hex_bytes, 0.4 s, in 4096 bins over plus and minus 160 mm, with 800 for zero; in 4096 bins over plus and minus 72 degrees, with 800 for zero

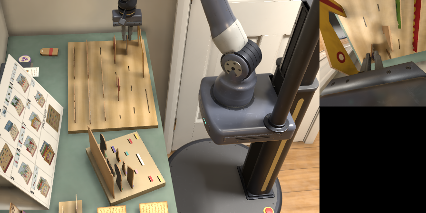R -62 1178 1434, 0 100 0, -99 0 -14, 12. Base. Camera 1283, 4 74 67, 100 -6 0

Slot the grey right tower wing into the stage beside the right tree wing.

7F77FA7FC800800800FFF800800800
